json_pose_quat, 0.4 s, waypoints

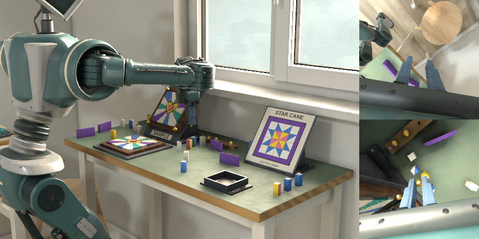R 497 -161 102, 10 -5 -99, -39 -92 1, 13. L 289 398 155, 0 -1 -100, 80 60 -1, 28. Base. Camera -763 -1481 572, 65 72 -25, 74 -68 -2
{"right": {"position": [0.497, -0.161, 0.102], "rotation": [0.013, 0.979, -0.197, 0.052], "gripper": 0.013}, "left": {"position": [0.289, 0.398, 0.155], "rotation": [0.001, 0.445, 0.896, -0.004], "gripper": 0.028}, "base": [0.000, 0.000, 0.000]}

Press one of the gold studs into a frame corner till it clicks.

{"right": {"position": [0.427, -0.097, 0.067], "rotation": [0.014, 0.979, -0.198, 0.047], "gripper": 0.000}, "left": {"position": [0.290, 0.398, 0.154]}}
